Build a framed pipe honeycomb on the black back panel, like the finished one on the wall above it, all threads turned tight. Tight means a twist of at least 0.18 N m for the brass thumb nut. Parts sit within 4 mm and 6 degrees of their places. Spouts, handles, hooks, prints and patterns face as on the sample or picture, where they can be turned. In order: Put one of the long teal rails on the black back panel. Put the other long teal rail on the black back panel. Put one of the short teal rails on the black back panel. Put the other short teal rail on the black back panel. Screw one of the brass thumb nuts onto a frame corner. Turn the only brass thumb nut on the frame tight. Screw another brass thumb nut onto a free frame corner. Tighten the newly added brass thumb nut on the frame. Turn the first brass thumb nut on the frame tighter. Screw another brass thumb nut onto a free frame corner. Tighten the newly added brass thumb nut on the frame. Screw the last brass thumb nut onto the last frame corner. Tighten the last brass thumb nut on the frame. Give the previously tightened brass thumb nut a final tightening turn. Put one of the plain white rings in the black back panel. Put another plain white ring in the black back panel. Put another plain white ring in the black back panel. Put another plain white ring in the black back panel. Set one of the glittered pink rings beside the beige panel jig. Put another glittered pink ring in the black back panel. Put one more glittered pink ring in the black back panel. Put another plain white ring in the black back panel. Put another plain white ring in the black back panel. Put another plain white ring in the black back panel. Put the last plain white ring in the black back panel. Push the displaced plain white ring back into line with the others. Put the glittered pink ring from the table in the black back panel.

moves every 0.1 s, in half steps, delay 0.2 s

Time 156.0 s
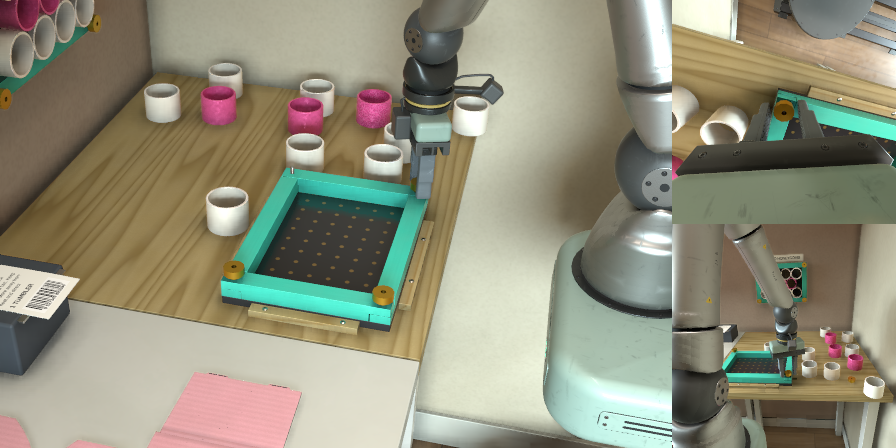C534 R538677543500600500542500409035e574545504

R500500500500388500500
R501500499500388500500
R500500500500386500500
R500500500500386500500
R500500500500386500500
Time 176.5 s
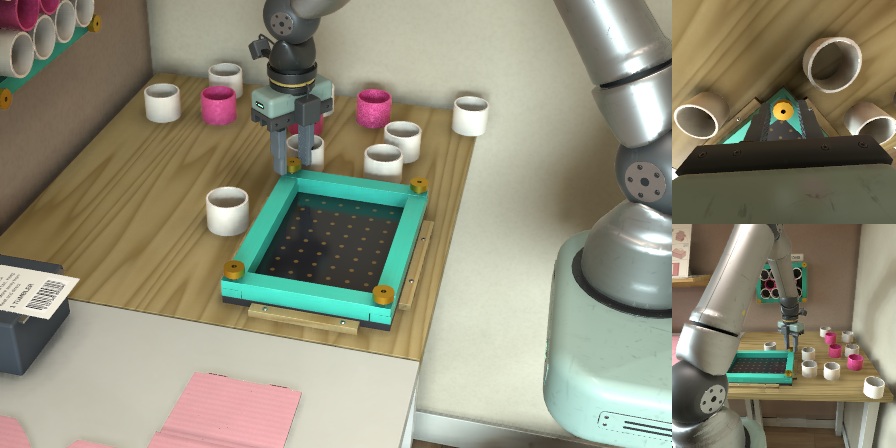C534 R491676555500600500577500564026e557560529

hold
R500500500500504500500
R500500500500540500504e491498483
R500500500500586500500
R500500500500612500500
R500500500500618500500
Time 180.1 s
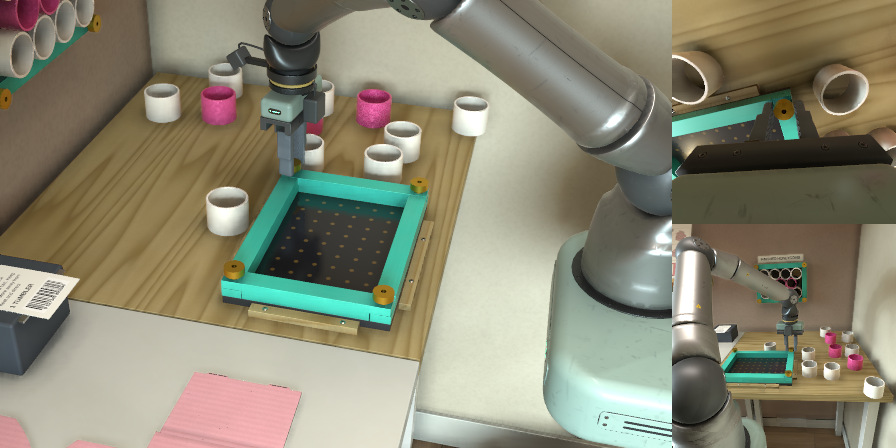C534 R491676555500600501539500592035e527576482

R501502499499496499500
R501502499499460499500
R501500501500412500500
R500498503499388501500e522472529
R500500500500384500500
R499500499500382500500
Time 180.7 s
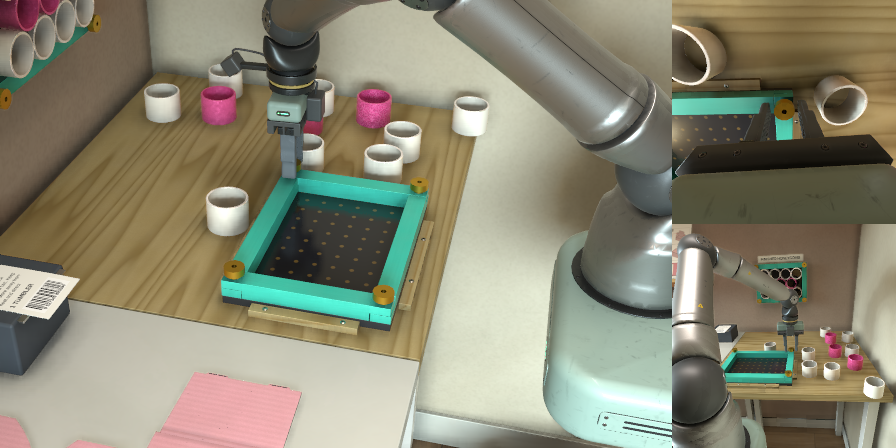C534 R492676555500600500485500599035e530572487

R500498500500382500500
R501500501500382500500
R500500500499384501500
R500500500497384500500
R500500500500382500500
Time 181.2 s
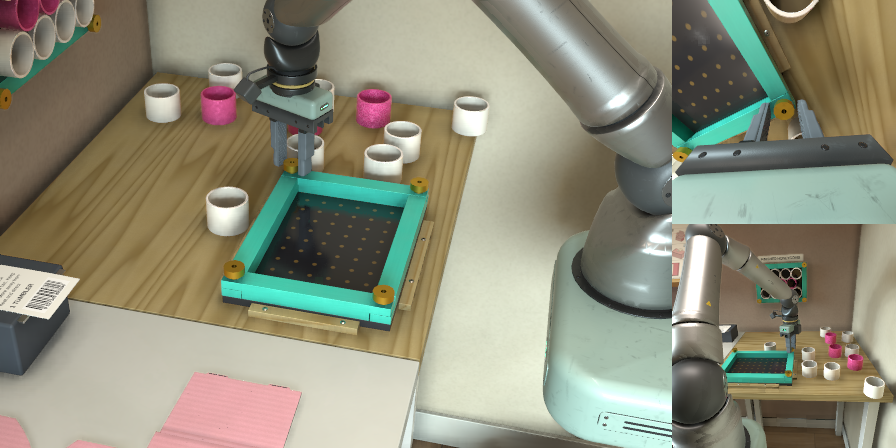C534 R492676555500600500405500530035e537565496

R500500500500382500500e519488526
R500500500500382500500
R499500501500382500500
R500498500500384500500
R500500500500384500500
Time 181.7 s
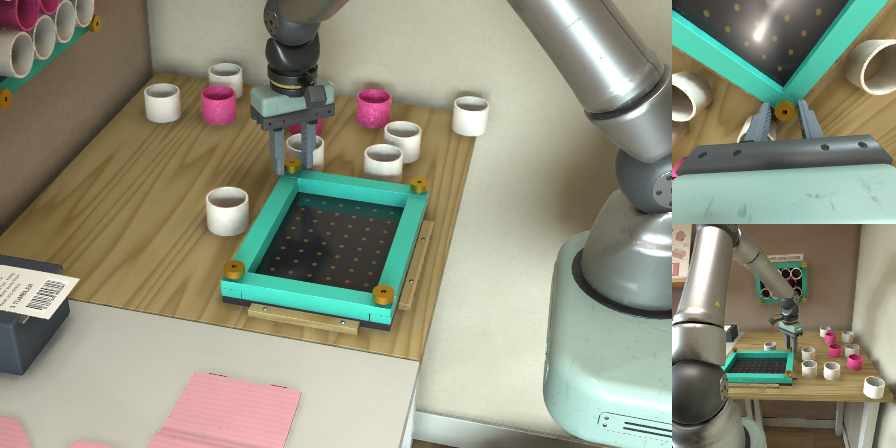C534 R492676555500600500431500427035e543562505

R500500500500382500500
R500500500499382499500
R501500499499382499500
R500500500500382500500
R500500500499384501500
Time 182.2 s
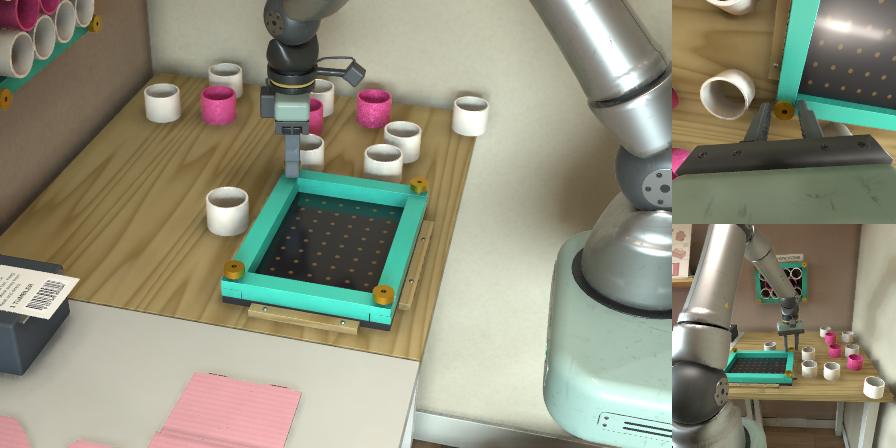C534 R491676555500600500524500403035e548560514

R500500500499384501500e515498525
R501500501500382500500
R500500500500382500500
R500500500500382500500
R500500500500384500500
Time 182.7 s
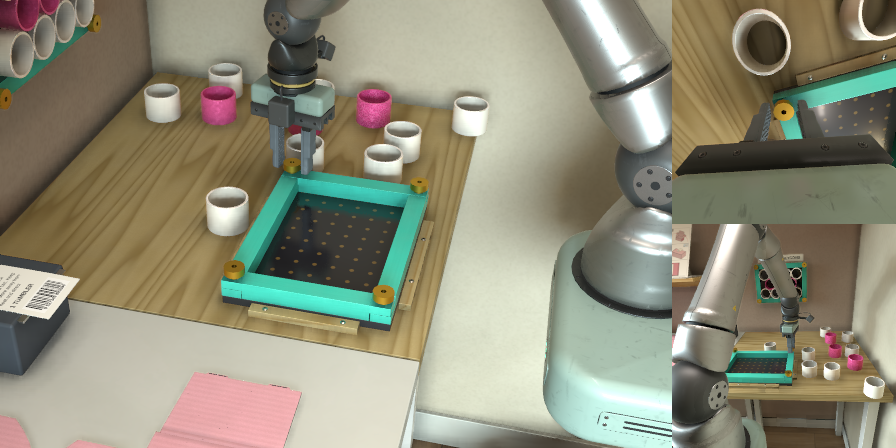C534 R492676555500600500598500479035e553560522

R500500500500386500500
R500500500499422501500
R501500499499470501500
hold
hold
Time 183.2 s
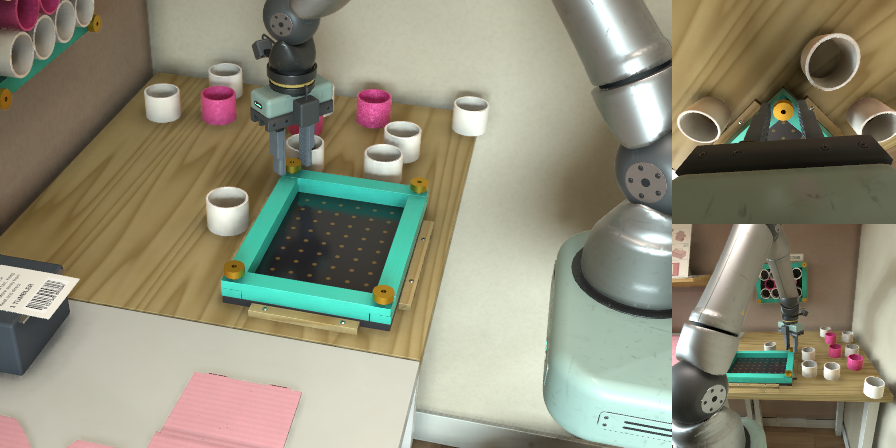C534 R492676555500600500577500564035e557560529

R500500500500500500484
hold
hold
hold
R501500501500504500500
R501500501500540500500
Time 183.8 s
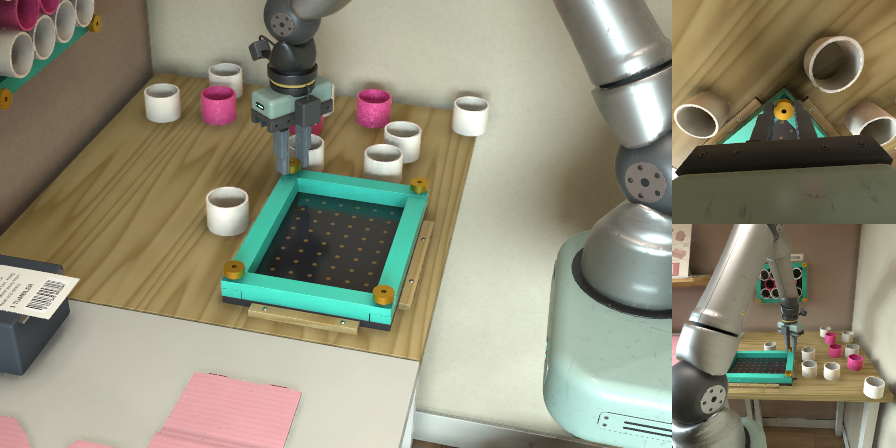C534 R491676555500600500577500564025e556560528

R501502501501588499500
R500502500501614499500
R500502500500618500500
R501502501500618500500
R501502501501618499500
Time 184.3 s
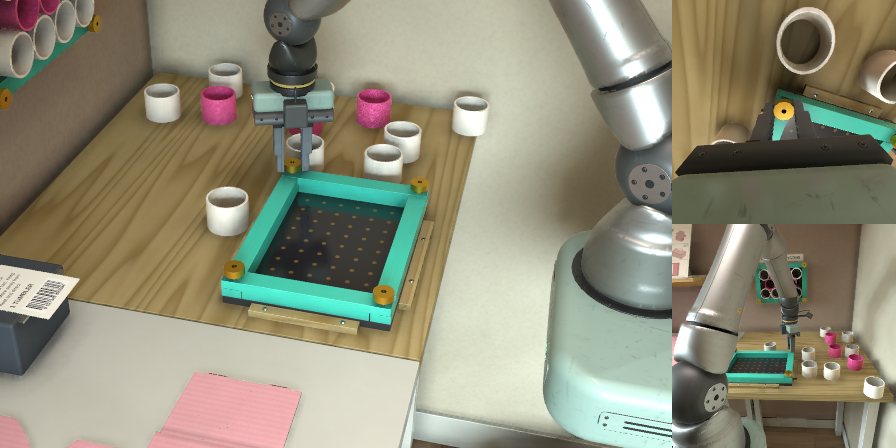C534 R491676555500600500598500482025e553559523

R501502501500618500500e476502464
R501502501500618500500
R501502501500618497500
R501502501499618499500
R501502501500618500500
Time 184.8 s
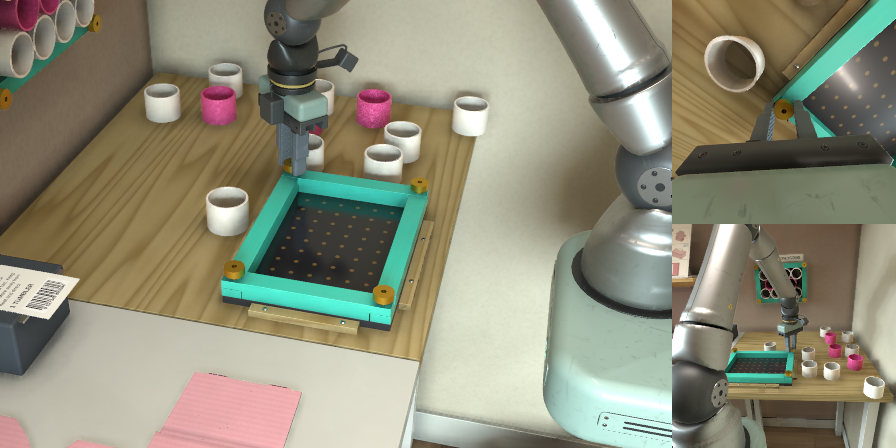C534 R491676555499600500527500404025e548560514

R501502501499616499500
R500502500499618499500
R500502500499618499500
R500502500500618500500
R500502500500618500500e475514462
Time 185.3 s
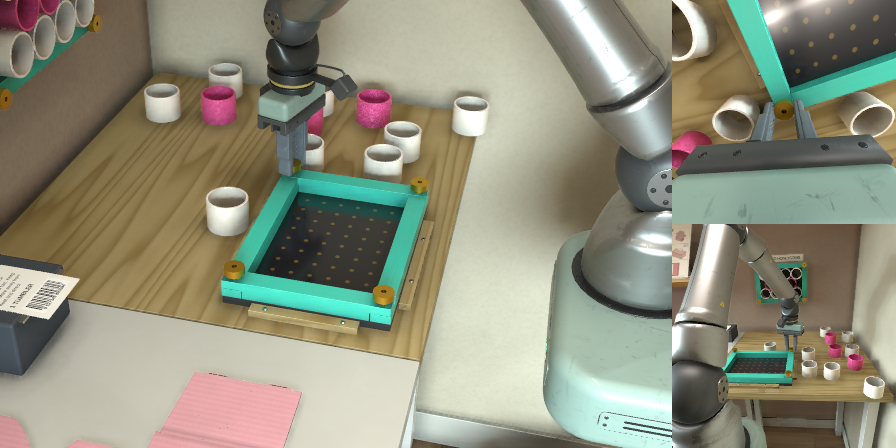C534 R491676555500600500425500433025e543561506

R500502500500618500500
R500502500500616500500
R500502500500616500500
R500502500500618500500
R500502500500618500500
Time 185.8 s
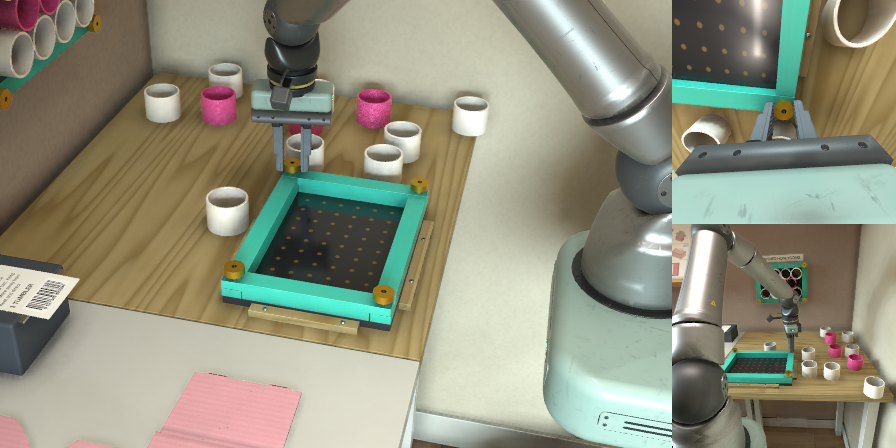C534 R492676555500600500404500527025e537565496

R500502500500618500500e472526463
R500502500500618500500
R500502500500618500500
R500502500500616500500
R500502500500614500500
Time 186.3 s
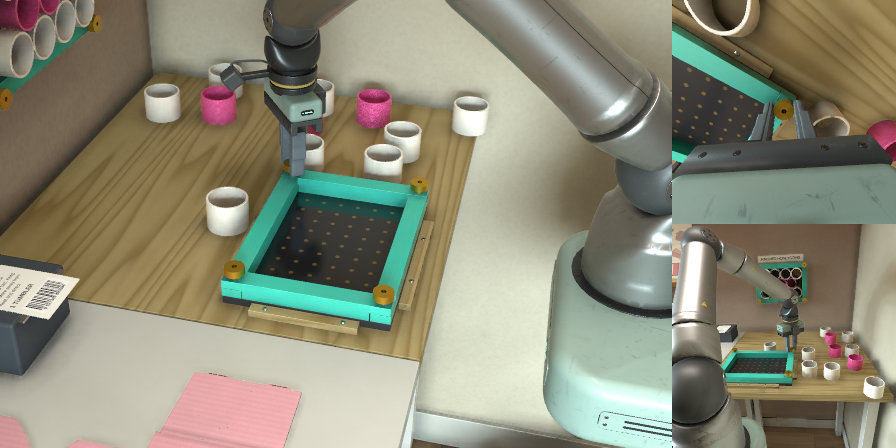C534 R492676555500600500493500600025e530572487

R500502500500578500500
R500502500500530500500
hold
hold
R500502500500500500510
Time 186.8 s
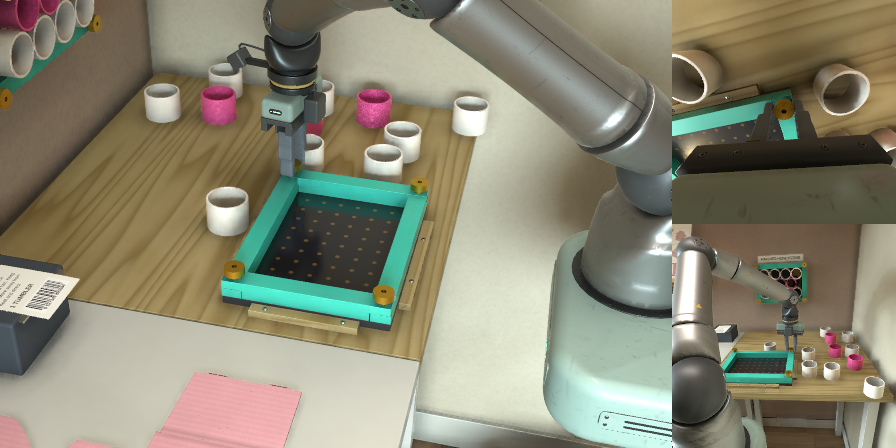C534 R492676555500600500538500592025e527576483

hold
hold
hold
R500500500500482500500
R500500500500436500500e510488512
R499498501500398500500
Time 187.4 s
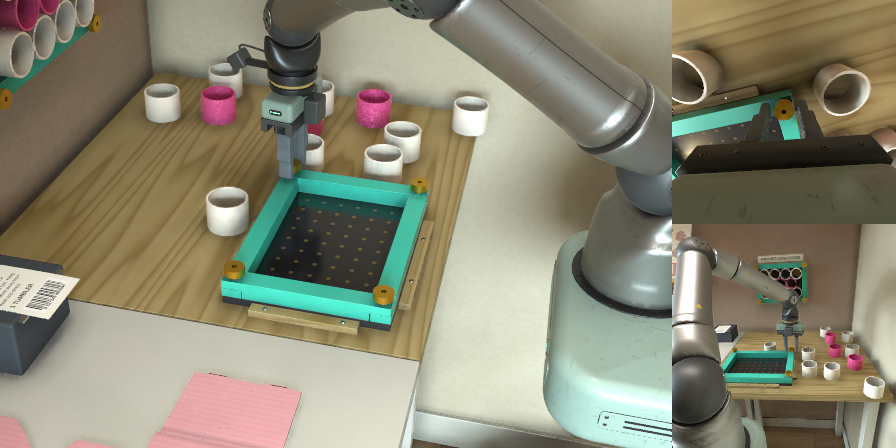C534 R492677555500600500533500594035e527576483

R500498500500384500500
R501500501500382500500
R500500500500382500500
R499500499500382500500
R500500500500384500500
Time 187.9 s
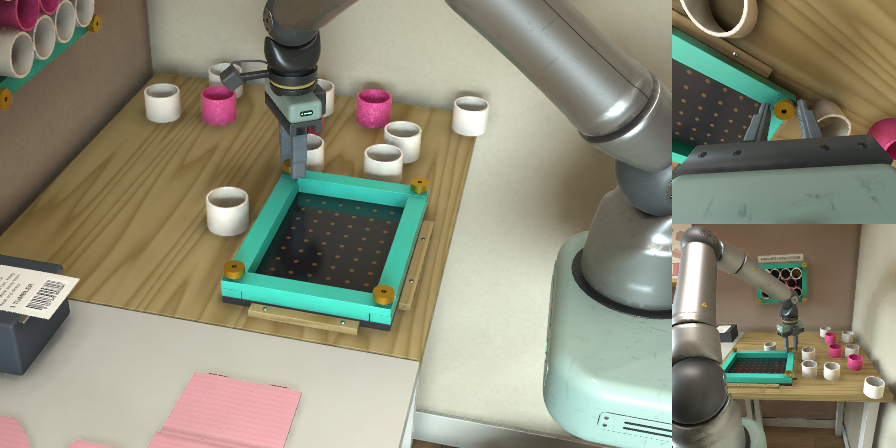C534 R492677555500600500435500576035e533568491

R500500500499384499500e519482532
R500500500499382499500
R500500500499382501500
R500500500499384501500
R500500500500384500500
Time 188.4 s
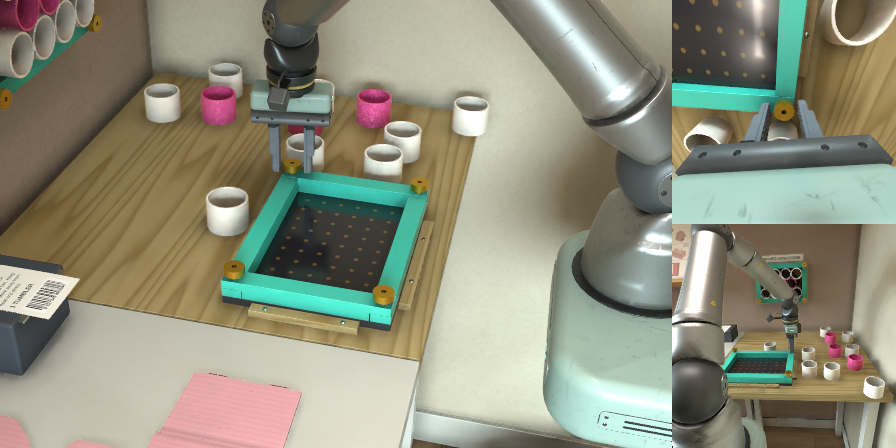C534 R491677555500600500401500486035e539563501

R500500500500382500500
R501498501500382500500e518492528
R500500500500382500500
R499500499500382500500
R501500501500384500500
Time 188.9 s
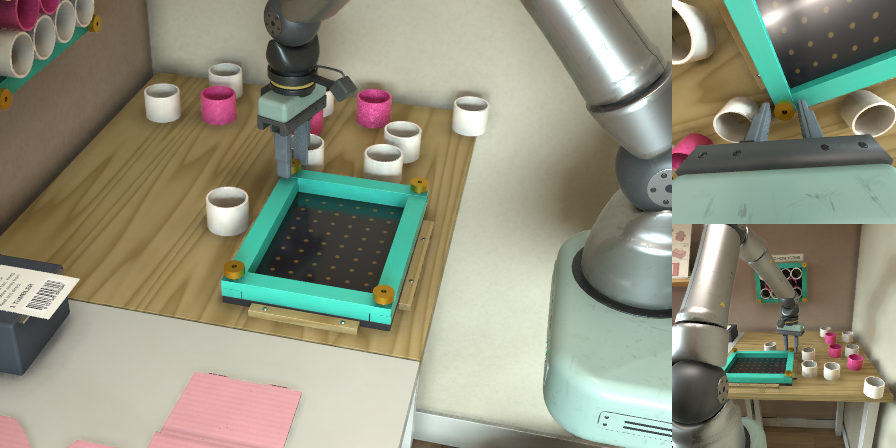C534 R491676555500600500480500402035e545560510

R500500500500384500500
R500500500500382500500
R500500500500382500500
R500500500500384500500
R500500500500384500500
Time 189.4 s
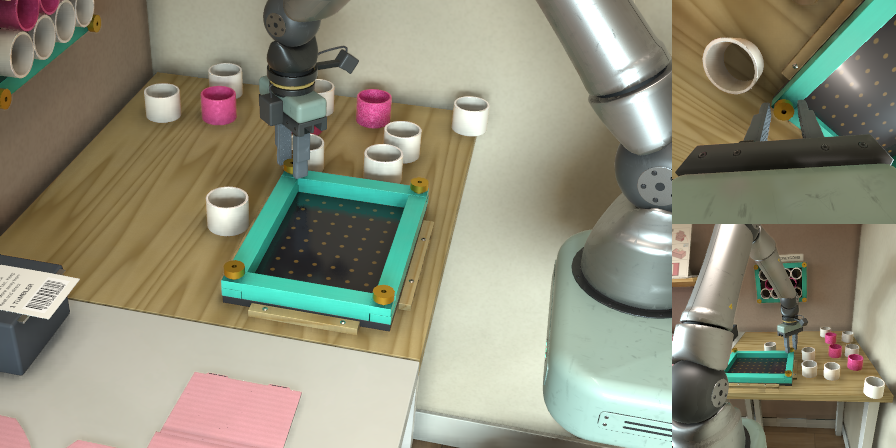C534 R492676555500600500572500431035e550559519

R500500500500382500500e515502525
R500500500499382499500
R500500500499384499500
R501500501499402501500
R500500500499446501500
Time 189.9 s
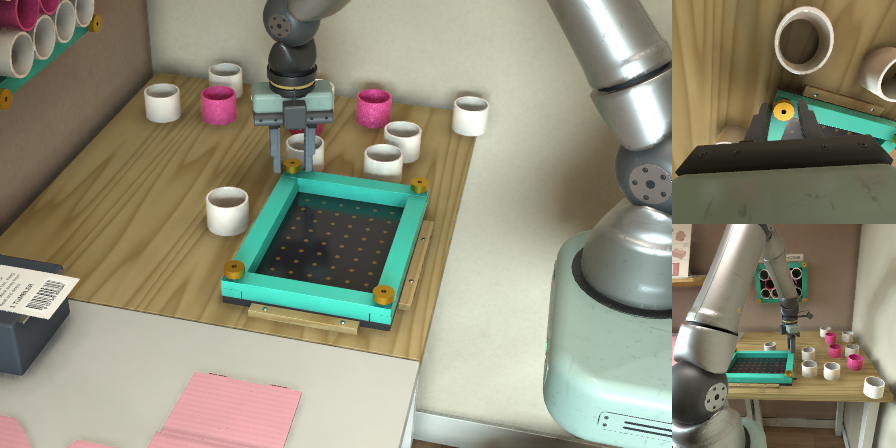C534 R491676555501600500594500534035e555560527

R500500500500484500500
hold
hold
R500500500500502500484
hold
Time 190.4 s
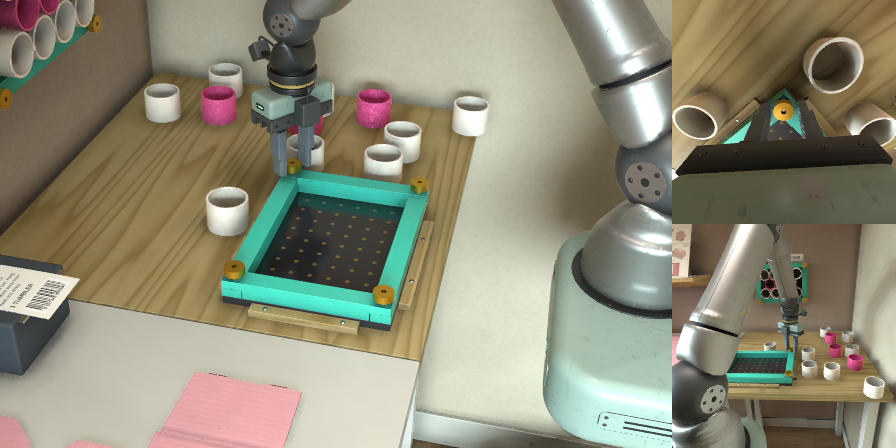C534 R492676555500600500577500564035e556560529

R501500501500500500500
hold
R500500500500518500500
R500500500500564500500
R500500500500602500500
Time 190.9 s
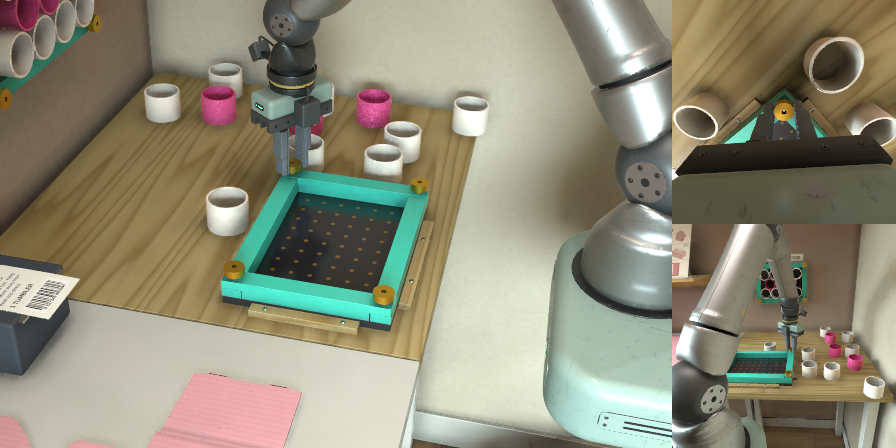C534 R491676555500600500580500560025e556560528

R500502500500616500500
R500502500500618500500
R500502500500618500500
R500502500501618499500e478500462
R500502500501616499500
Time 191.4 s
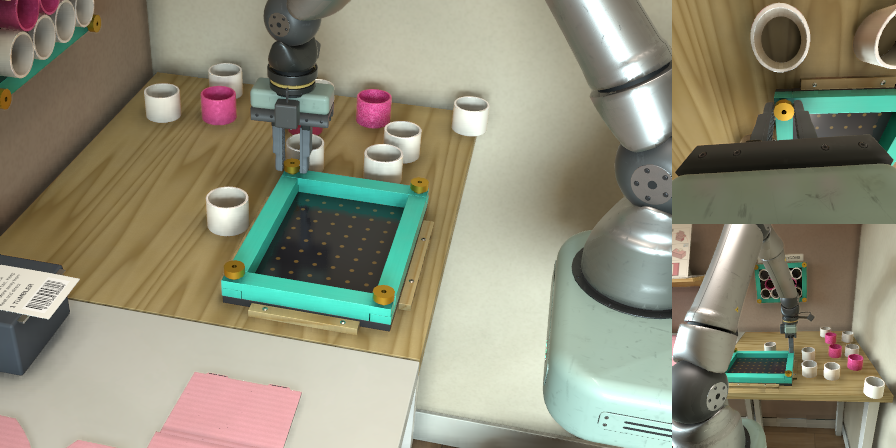C534 R492676555500600500592500460025e552559521

R500502500501618499500
R500502500501618499500
R500502500500618500500
R500502500500618500500
R500502500501618499500
